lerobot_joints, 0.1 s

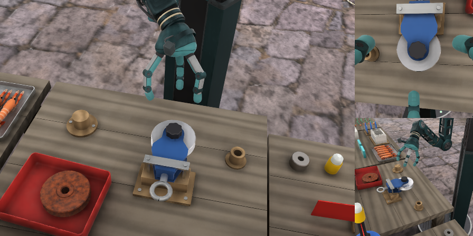R joints -34 -8 143 38 -85 130, 306 253 229, 29 33 -90, 8 -94 -32, 110, tips 0 -63 153, 55 31 153, -54 31 153. Torso joints 761. Base. Camera 806 655 823, -54 -42 -73, -67 74 6
{"j1.pos": -34.1, "j2.pos": -7.7, "j3.pos": 143.0, "j4.pos": 38.0, "j5.pos": -84.6, "j6.pos": 129.9, "grip.pos": 74, "thumb_x.pos": 0.0, "thumb_y.pos": -63.3, "thumb_z.pos": 152.6, "index_x.pos": 54.6, "index_y.pos": 31.5, "index_z.pos": 153.0, "middle_x.pos": -54.4, "middle_y.pos": 31.4, "middle_z.pos": 152.7, "t1.pos": 760.9, "forward.pos": 0.0, "left.pos": 0.0, "turn_left.pos": 0.0}

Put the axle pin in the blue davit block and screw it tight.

{"done": true}
